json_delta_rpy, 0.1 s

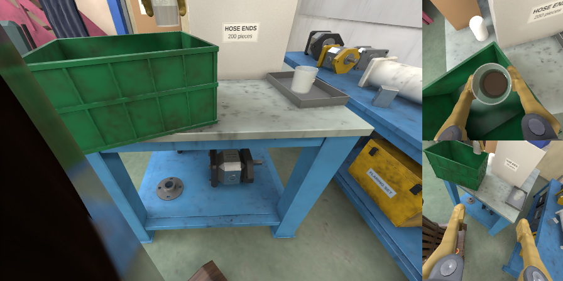R 398 -45 315, 21 81 -54, 97 -24 2, 100. L 378 486 231, 40 50 -77, 78 -63 0, 55. Camera 142 65 233, 51 59 -63, 75 -66 -1

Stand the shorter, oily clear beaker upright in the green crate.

{"left": {"position": {"x": -9.9, "y": 12.9, "z": -3.9}, "rotation": {"roll": 0.4, "pitch": -0.3, "yaw": 0.7}, "grip": 0.48}}
